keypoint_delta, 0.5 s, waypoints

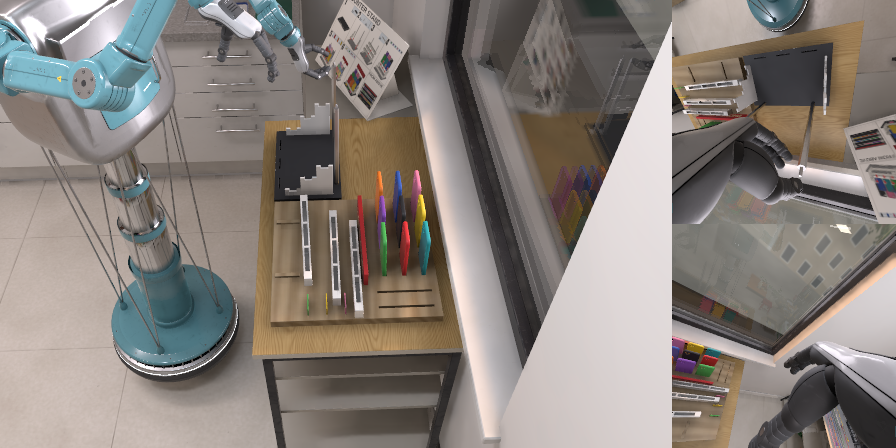R -173 714 1049, 0 100 0, 89 0 -46, 96, tips 15 -12 123, 21 106 124, 4 106 125. L -39 1120 1658, 80 39 46, 6 -81 58, 26, tips 15 -26 125, 21 -67 125, 4 -67 125. Base. Camera 1466, 0 75 67, 100 0 0

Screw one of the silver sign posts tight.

R500500500 L509528456433441572491432571t500500500i500500500m500501499 B500500500
